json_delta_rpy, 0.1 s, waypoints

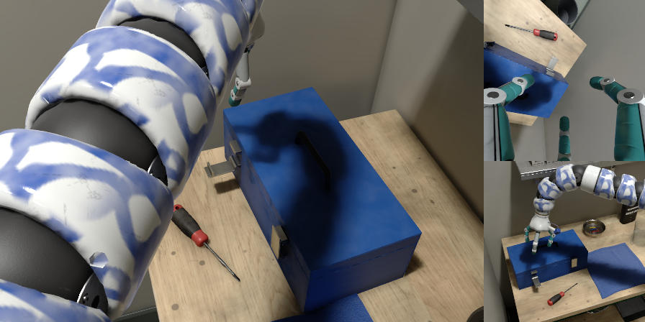R 641 451 329, -13 25 -96, -7 96 26, 94, tips 0 -60 146, 45 26 147, -45 27 147. Camera 475 -207 841, 20 65 -73, 96 -29 0

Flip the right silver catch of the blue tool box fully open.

{"arm": {"position": {"x": 33.7, "y": -29.6, "z": -48.5}, "rotation": {"roll": 7.9, "pitch": -7.4, "yaw": 2.8}, "grip": 0.49, "thumb": {"thumb_x": 0.0, "thumb_y": 11.5, "thumb_z": 0.1}, "index": {"index_x": -12.7, "index_y": -7.6, "index_z": 0.1}, "middle": {"middle_x": 12.7, "middle_y": -7.6, "middle_z": 0.1}}}
